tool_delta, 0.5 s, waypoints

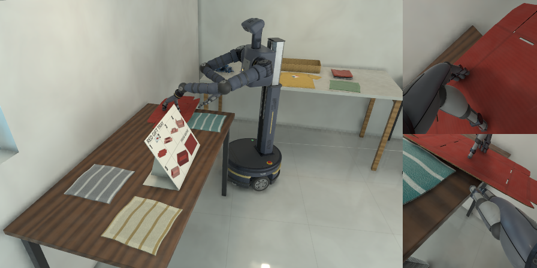R 73 939 2010, -1 94 -34, -100 0 1, 30, tips 56 104 74, 27 144 96, 4 154 102, -18 145 97, -40 123 85. L -235 906 1947, -2 100 0, 95 2 -32, 96, tips 15 13 123, 21 -106 124, 4 -106 126, -13 -107 121, -28 -104 102. Base. Camera 1703, -1 50 87, 100 1 0

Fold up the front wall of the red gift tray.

R496521499500500500499t501500500i500500500m500499500r500499501l500500501 L500501507497500500500t500500501i500499500m500496500r500501501l500500500 B500500500
